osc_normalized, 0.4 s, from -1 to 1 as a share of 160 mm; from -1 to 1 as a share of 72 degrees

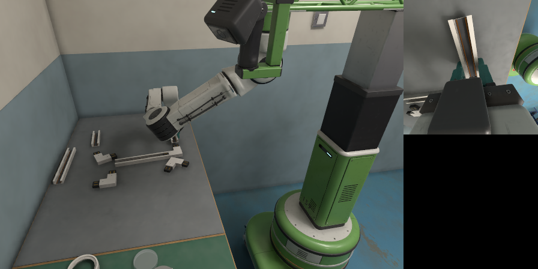R 591 -351 33, 0 1 -100, -100 -8 0, 35. Base. Camera 659 759 718, -16 -84 -52, -98 19 0

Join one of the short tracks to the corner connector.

[-0.003, 0.052, -0.090, 0.000, 0.000, 0.000, 0.47, 0.000, 0.000, 0.000]
